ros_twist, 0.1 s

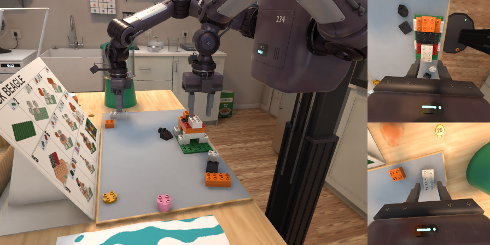R 593 -251 55, 0 0 -100, -14 -99 0, 44. L 363 31 129, 0 0 -100, -100 3 0, 44. Base. Camera 614 698 410, -26 -87 -41, -96 27 5

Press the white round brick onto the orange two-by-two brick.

right_twist: {linear: {x: 0.000, y: 0.000, z: 0.000}, angular: {x: 0.00, y: 0.00, z: 0.00}}
right_gripper: {position: 0.044}
left_twist: {linear: {x: -0.057, y: 0.181, z: -0.125}, angular: {x: -0.01, y: 0.00, z: -0.24}}
left_gripper: {position: 0.044}
cmd_vel: {linear: {x: 0.000, y: 0.000}, angular: {z: 0.00}}
